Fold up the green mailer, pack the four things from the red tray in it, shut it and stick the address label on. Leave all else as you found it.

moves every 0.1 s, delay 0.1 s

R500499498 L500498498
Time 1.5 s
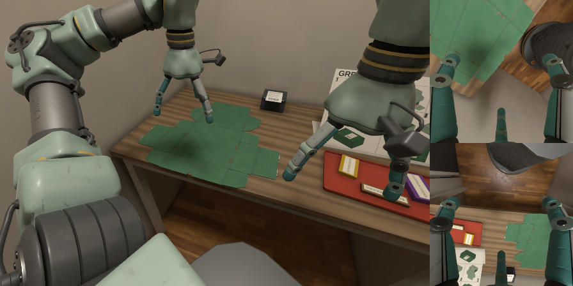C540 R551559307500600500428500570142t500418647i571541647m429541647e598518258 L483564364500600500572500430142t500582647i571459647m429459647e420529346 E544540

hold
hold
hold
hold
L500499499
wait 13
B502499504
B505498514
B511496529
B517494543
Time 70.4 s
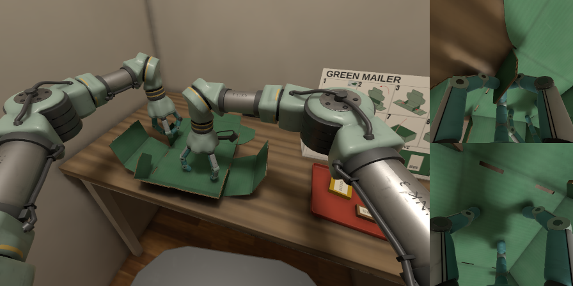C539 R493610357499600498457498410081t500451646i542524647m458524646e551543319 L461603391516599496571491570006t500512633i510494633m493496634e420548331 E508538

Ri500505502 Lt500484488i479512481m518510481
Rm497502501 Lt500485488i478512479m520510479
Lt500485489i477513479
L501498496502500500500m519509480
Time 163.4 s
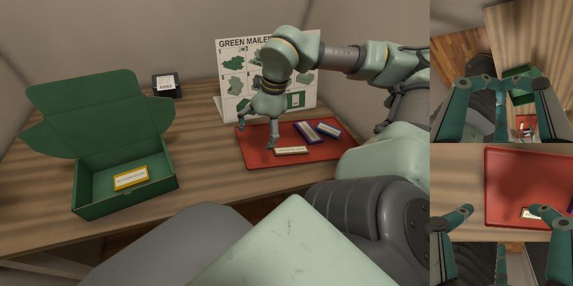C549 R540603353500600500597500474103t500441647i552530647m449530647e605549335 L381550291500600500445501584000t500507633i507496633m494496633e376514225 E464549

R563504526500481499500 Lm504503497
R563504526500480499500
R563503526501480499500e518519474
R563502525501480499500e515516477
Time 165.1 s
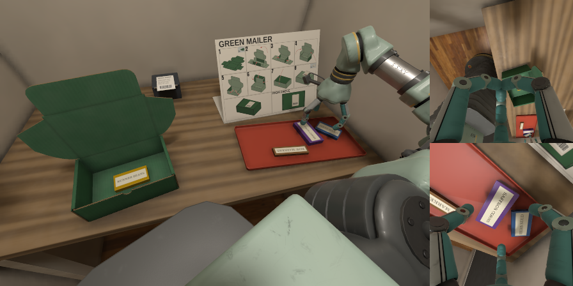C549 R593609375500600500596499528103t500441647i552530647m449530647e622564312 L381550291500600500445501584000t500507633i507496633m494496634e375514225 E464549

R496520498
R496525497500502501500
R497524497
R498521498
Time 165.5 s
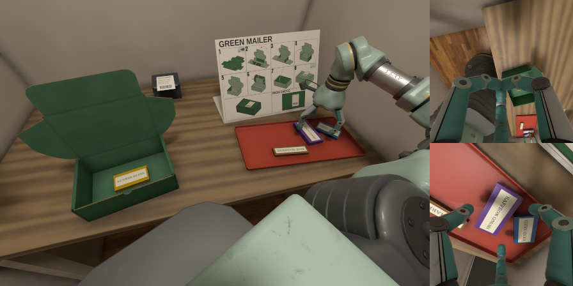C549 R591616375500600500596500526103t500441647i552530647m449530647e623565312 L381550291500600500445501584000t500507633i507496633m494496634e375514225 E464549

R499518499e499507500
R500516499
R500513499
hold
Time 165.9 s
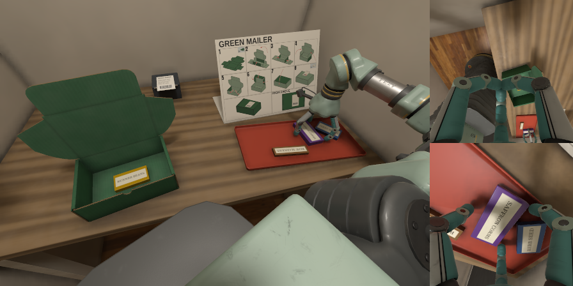C549 R591623375500600500597500526103t500441647i552530647m449530647e623567311 L381550291500600500445500584000t500507633i507496633m494496634e375514225 E464549

hold
R500499498
Rt500508500i495498500m504498500
hold
Rt500506500i495497500m504497500
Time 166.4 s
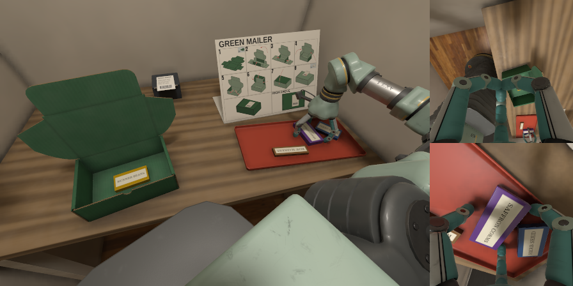C549 R591625375500600500597500526101t500442647i551529647m449530647e623567311 L381550291500600500445501584000t500507633i507496633m494496634e375514225 E464549

Rt500501500i496497500m504497500
Ri496497500m504497500
Ri496497500m504497500
Rt500502500i495497500m504497500
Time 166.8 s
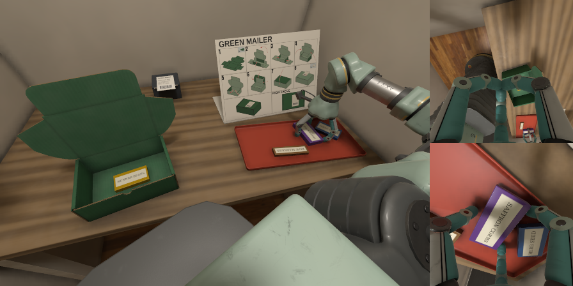C549 R591625375500600500597500526090t500448647i545526646m453527647e623567311 L381550291500600500445501584000t500507633i507496633m494496634e375514225 E464549

Rt500504500m504497500
Rt500505500i496498500m504497500
Rt500505500i496498499m504498500
Rt500505500i496498498m504498500
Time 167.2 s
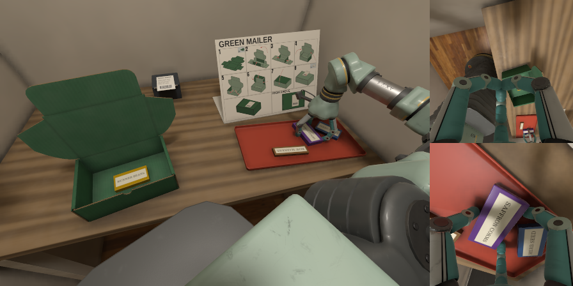C549 R591625375500600500597500526082t500451647i541524646m457525646e623567311 L381550291500600500445501584000t500507633i507496633m494496634e375514225 E464549

Rt500499500i500500501m504498500
Rt500499500i501500501m504497500
Rm504497500
Rm504497498
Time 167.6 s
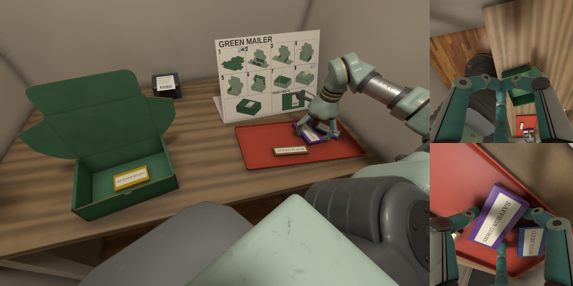C549 R591625375500600500597500526079t500451647i539524646m460524647e623567311 L381550291500600500445501584000t500507633i507496633m494496634e375514225 E464549

Rm504497497
Rm503498498
Rt500505500i495496500m504497501
Rt500509499i490493499m508495501
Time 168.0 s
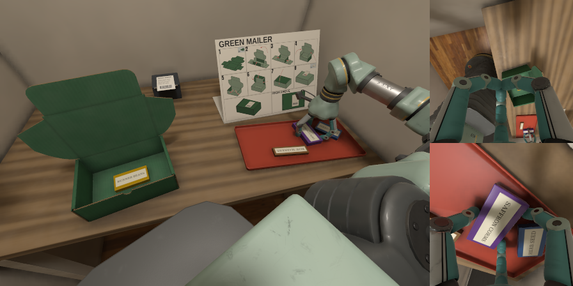C549 R591625375500600500597500526076t500450647i539523646m463522644e623567311 L381550291500600500445501584000t500507633i507496633m494496634e375514225 E464549

Rt500512498i487491497m512493499
R500497499m510493498
R501493499t500513498i493492498m507492496
R501490499t500512498i496493499m504491497
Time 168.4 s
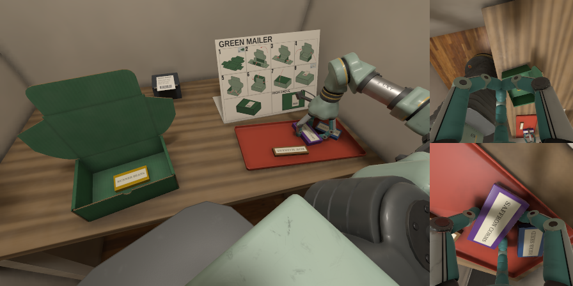C549 R591625375500600500597500526066t500452646i531521645m470521645e623567311 L381550291500600500445501584000t500507633i507496633m494496634e375514225 E464549

R501488499i497492499m503491497
R501479499
R500463499i494494498m507493497
R500458499
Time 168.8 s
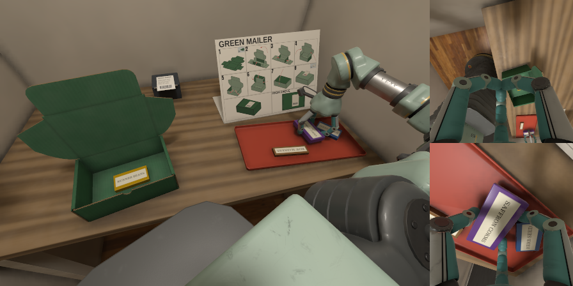C549 R592620375500600500597500526065t500452646i531520645m470520644e623567311 L381550291500600500445501584000t500507633i507496633m494496634e375514225 E464549

R499469499
hold
hold
hold
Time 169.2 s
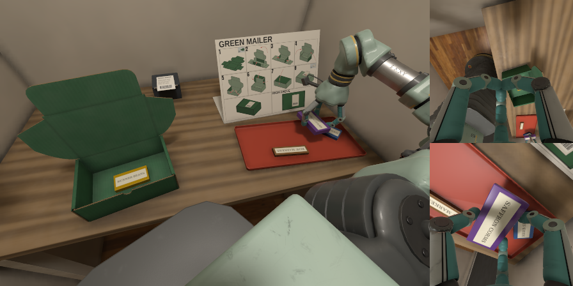C549 R592611375500600500597500526064t500452646i530521645m471521643e623563312 L381550291500600500445501584000t500507633i507496633m494496634e375514225 E464549

Rt500511499i495493499m504492499
hold
hold
R499497498
hold
Ri497493499
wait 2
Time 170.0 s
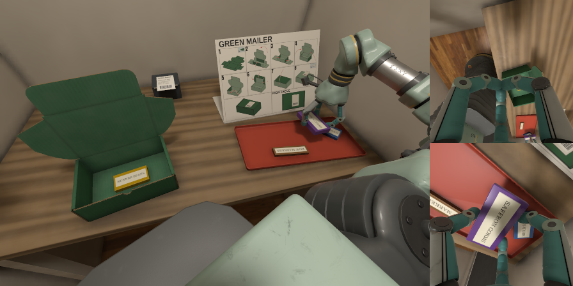C549 R591611375500600500597500526064t500452647i530521645m471520644e623563312 L381550291500600500445501584000t500507633i507496633m494496634e375514225 E464549

R480493492500505500500e496501507
R459489486500510500500e493501512
R442487480500515500500
R436488478500517500500
R436489477500518500500i497492498m504492498
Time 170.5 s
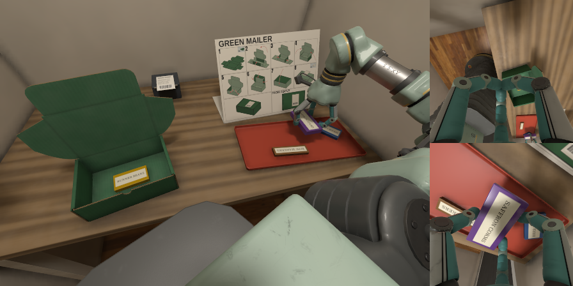C549 R581608371500600500599500517064t500452647i530520645m471520644e621563315 L381550291500600500445501584000t500507633i507496633m494496634e375514225 E464549

R436490476500518500500
R436489476500518501500i495494498m505493498
R436489476500518501500
R436488476500518501500
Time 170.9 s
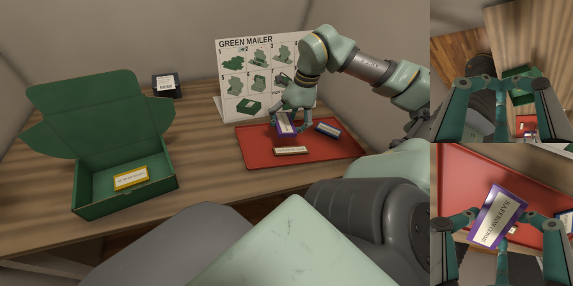C549 R560605364501600500600499496063t500451647i530520645m471520644e616558323 L381550291500600500445501584000t500507633i507496633m494496634e375514225 E464549

R437488475500519501500
R437487475500519501500e459466536
R437487475500518501500
R437486475500518500500
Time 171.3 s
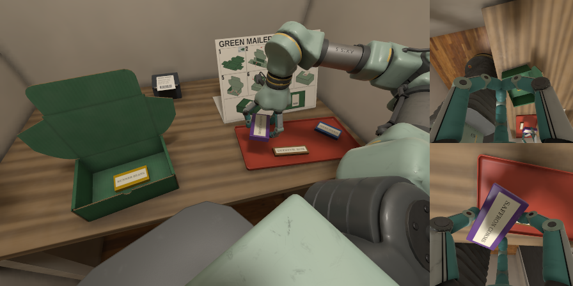C549 R538602356500600500597500476063t500451647i529520645m471520644e605548335 L381550291500600500445501584000t500507633i507496633m494496634e376514225 E464549

R437487475500518501500
R436488475500518501500
R436489475500518501500 Lt500498498
R436489475499518501500 Lm503502497
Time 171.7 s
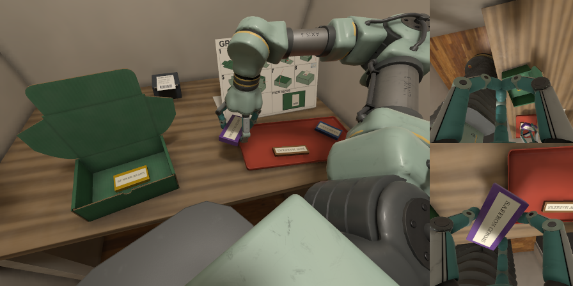C549 R517598348500600501590500456063t500451647i529520645m471520644e587538346 L381550291500600500445501584000t500507633i507496633m494496634e376514225 E464549

R436490475499518501500
R437492475500517501500e429488517
R437494475500517501500e427489512
R437496476500517500500
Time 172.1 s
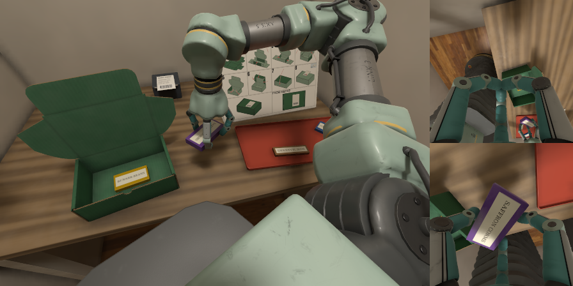C549 R496595340500600500579500439063t500451647i529520645m471520644e564532354 L381550291500600500445501584000t500508633i507496633m494496633e376514224 E464549

R436499476500517501500
R436503477500517501500
R437507477500517501500 Lm504502497
R438512478500517500500 Lt500497498
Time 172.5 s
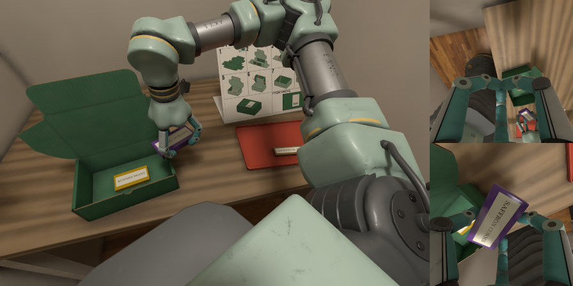C549 R474595333500600500566500425063t500451647i529520645m471520644e540531356 L382550291500600500445501584000t500508633i507496633m494496633e376514224 E464549

R439518479500516500500
R442526481500516501500
R447534483500515501500
R457544486500512501500
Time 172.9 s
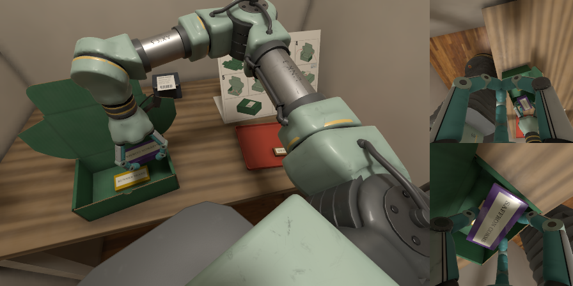C549 R453601326501600500550499413063t500451647i529520645m471520644e517535354 L382550291500600500445501584000t500508633i507496633m494496633e376514224 E464549

R468549490500508501500
R482541494
R492527497500502501500
R499515499
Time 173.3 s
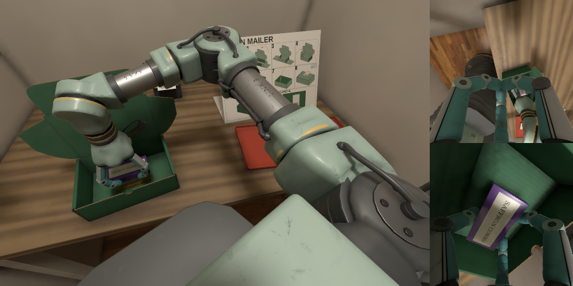C549 R440616322501600500540499408063t500451647i529520645m471520644e504546350 L382550291500600500445501584000t500508633i507496633m494496633e376514224 E464549

R501511499t500509499i497495499m504495499
Rt500503500i499498500m501498500
Rt500499500i501500501m499500501
Rt500498500i502501501m498501502
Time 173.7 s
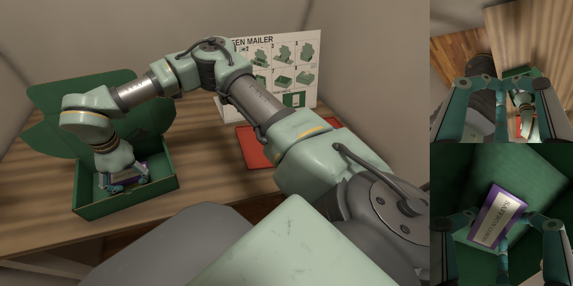C549 R440621322500600500539500408064t500451647i529521645m471521644e503550350 L382550291500600500445500584000t500508633i507496633m494496633e376514224 E464549

Rt500497500i503501501m497501502
Rt500496500i504502501m496502502
Rt500491500i515506501m486506502
Rt500495500i515506501m485506501
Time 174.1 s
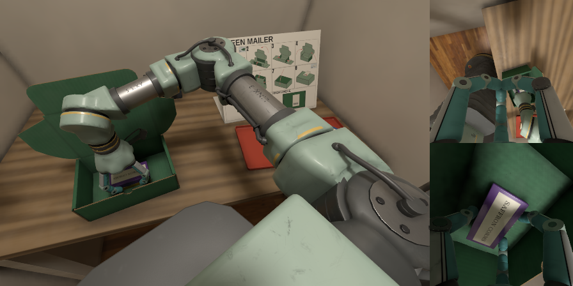C549 R439621322500600500539500408071t500447647i532522646m468522646e503550350 L382550291500600500445501584000t500508633i507496633m494496633e376514224 E464549

Rt500499500i512504500m487504500
Ri507502499m493502499
hold
Rm498501500
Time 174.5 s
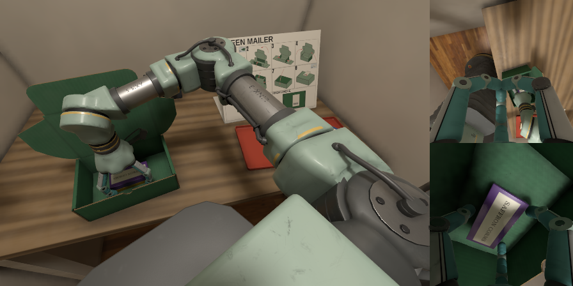C549 R440621322500600500539500408094t500443647i547528647m453528647e503550350 L382550291500600500445501584000t500508633i507496633m494496633e376514224 E464549

Lm504503497
Rm499500500
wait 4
R502497500
R502489500
R501480500
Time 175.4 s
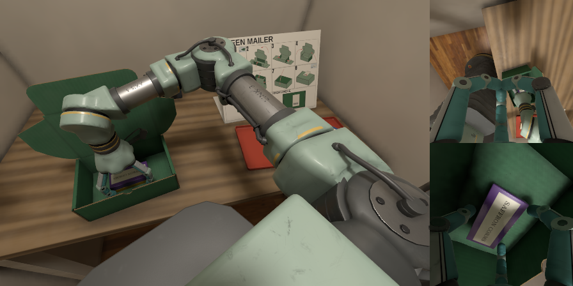C549 R440621322500600500539500408096t500444647i548528646m451528647e503550350 L382550291500600500445501584000t500508633i507496633m494496633e376514224 E464549

R501480499
hold
hold
hold
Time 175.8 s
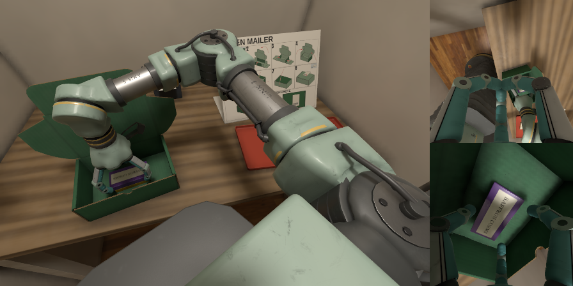C549 R440616322500600500539500408096t500444647i548528646m451528647e503546350 L382550291500600500445500584000t500508633i507496633m494496633e376514225 E464549

hold
hold
hold
R502499501
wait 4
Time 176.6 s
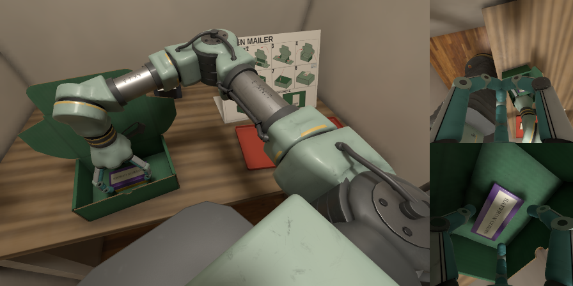C549 R440616322500600500539500408096t500444647i548528646m451528647e503546350 L382550291500600500445501584000t500508633i507496633m494496633e376514224 E464549

R513480501501501500500t500499500i501501500m499501500
R525463503501503500500
R541454507500506500500
R553461509500509500500i501500500
R561472512500511500500
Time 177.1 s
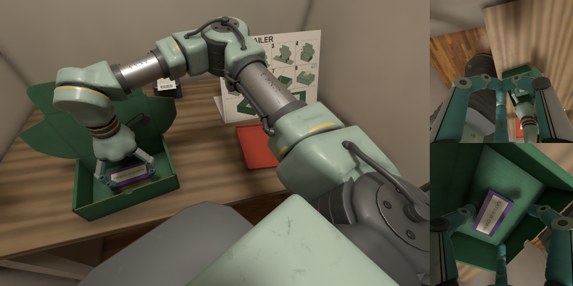C549 R446607323500600501537501407098t500443647i549529646m451529647e510540352 L382550291501600500445501584000t500508633i507496633m494496633e376514224 E464549

R565480514500512500500
R567486515499512500500
R567490516499512500500
R568495517500512499500
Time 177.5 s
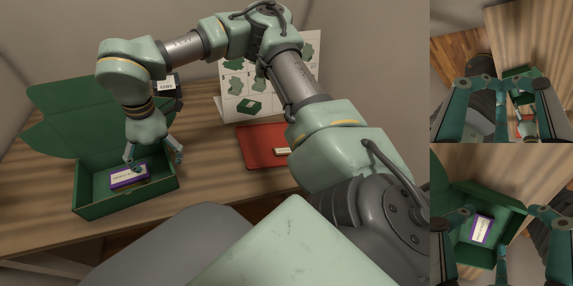C549 R467599328500600500524501403098t500443647i550529646m451529647e530536357 L382550291500600500445501584000t500508633i507496633m494496633e376514224 E464549

R567498517500512499500
R567500518500512499500
R566501518500512500500
R566502519500512499500
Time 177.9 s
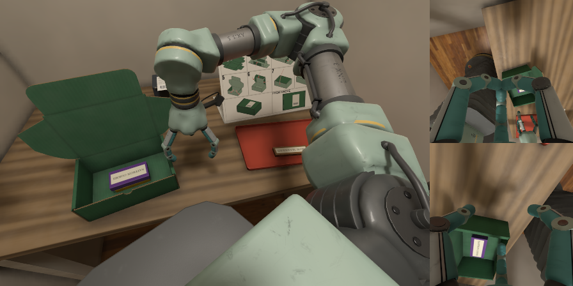C549 R489598334500600500510500400098t500443647i550529646m451529647e555537357 L382550291500600500445501584000t500508633i507496633m494496633e376514224 E464549

R566503520500512499500
R566504521500512499500
R566505521500512500500
R565506521500512500500
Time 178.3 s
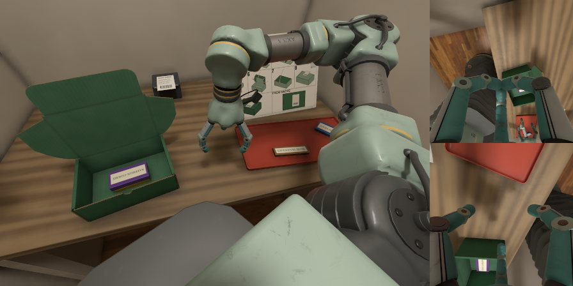C549 R511599341500600500496500400098t500443647i550529646m451529647e581541351 L381550291500600500445501584000t500508633i507496633m494496633e376514224 E464549

R565506521500512500500
R565506522501513499500
R565505522501513499500
R564505522501513499500
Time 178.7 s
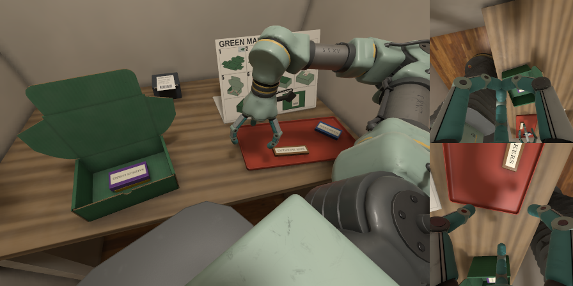C549 R533602348499600500482500402098t500443647i550529646m451529647e602549337 L381550291500600500445501584000t500508633i507496633m494496633e375514225 E464549

R564505522500513499500
R564505522500513499500
R565504522500513499500e524520465
R565503522500513499500
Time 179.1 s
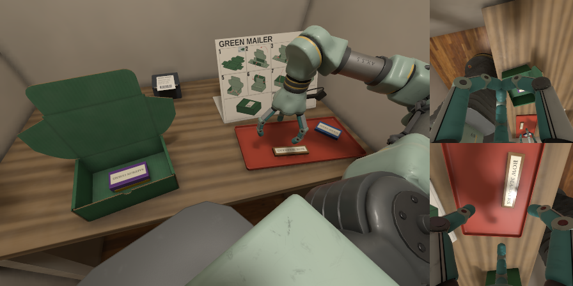C549 R554604356499600500467500406098t500443647i550529646m451529647e616556323 L381550291500600500445500584000t500508633i507496633m494496633e375514225 E464549

R564503522501513499500
R564503521501513499500
R564502521501513499500
R565501521500513500500e507504486
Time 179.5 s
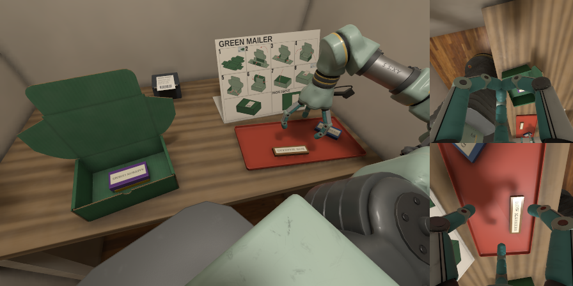C549 R576606364500600500453500412098t500443647i550529646m451529647e622561313 L381550291500600500445501584000t500508633i507496633m494496633e375514225 E464549

R565501521500512499500e505502490
R563505520500511499500e503503493
R559509518501510499500
R541508512501507499500
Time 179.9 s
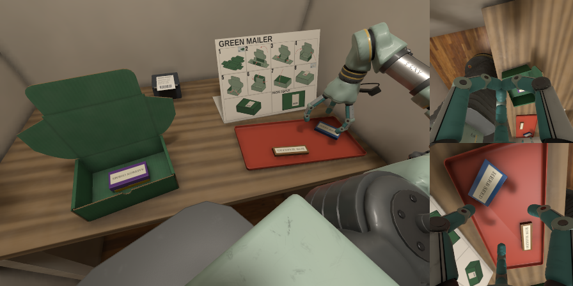C549 R598607372500600500441499419098t500443647i550529646m451529647e625562308 L381550291500600500445501584000t500508633i507496633m494496633e375514225 E464549

R522504506
hold
R500498499
hold
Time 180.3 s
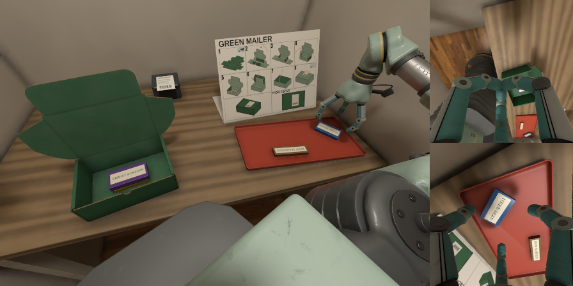C549 R609609375500600500436500423098t500443647i550529646m451529647e625563307 L381550291500600500445500584000t500508633i507496633m494496633e375514225 E464549

R499498498500500500500
R499508499
R498525500500501500500
R498534500500502500500
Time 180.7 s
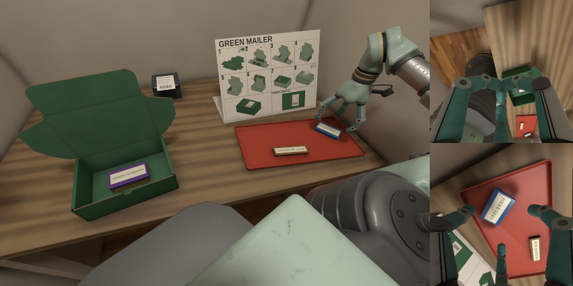C549 R608610375500600500436500423098t500443647i550529646m451529647e625563307 L381550291500600500445501584000t500508633i507496633m494496633e375514225 E464549

R498532499
R499523499e499509500
R500518499
R500513499
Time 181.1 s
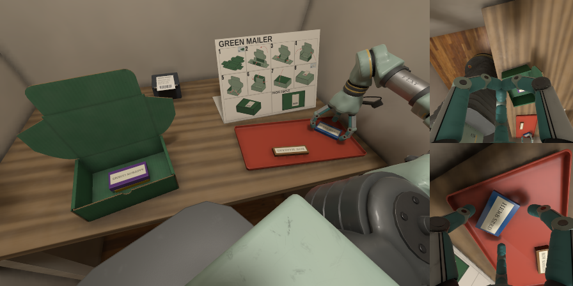C549 R608621375500600500435500424098t500443647i550529646m451529647e625565307 L381550291500600500445501584000t500508633i507496633m494496633e375514225 E464549

hold
hold
hold
Rt500505500i495497500m504497500
